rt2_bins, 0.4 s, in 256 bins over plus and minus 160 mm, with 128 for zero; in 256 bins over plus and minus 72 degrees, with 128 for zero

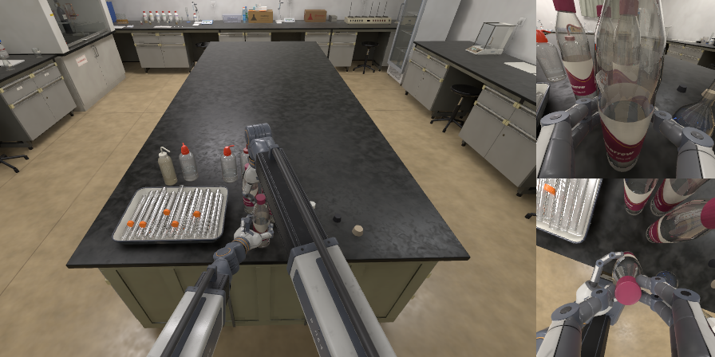R 683 12 249, 1 0 -100, 43 -90 0, 24, tips 0 -19 144, 12 21 145, -12 22 145. L 684 8 122, 86 -41 -31, -43 -90 0, 53, tips 0 35 145, 12 -34 146, -12 -35 146. Camera 47 -2 862, 77 -2 -64, -2 -100 0

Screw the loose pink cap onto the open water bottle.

0 129 128 128 128 128 73 237 128 128 128 128 128 128 128 128 128 128 128 128 128 128 128 178 128 128 128 128 128 128 128 128 128
